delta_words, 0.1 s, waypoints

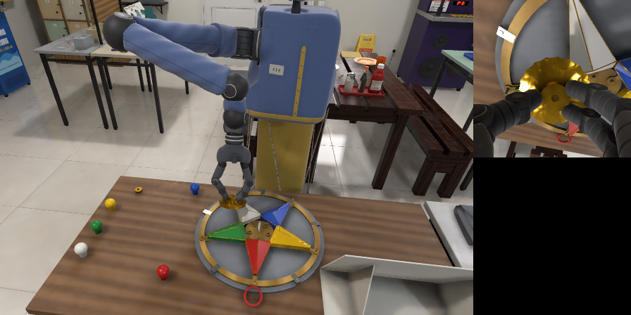R -7 698 783, -3 93 -36, 100 5 4, 24, tips 0 -23 176, 15 25 178, -15 23 178. Base. Camera 830, 1 57 82, 100 -1 0

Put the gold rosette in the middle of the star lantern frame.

R right 68 down 11 near 44 tipaway 13 tipright 1 close 14t500515495i500488497m500489497 B500500500
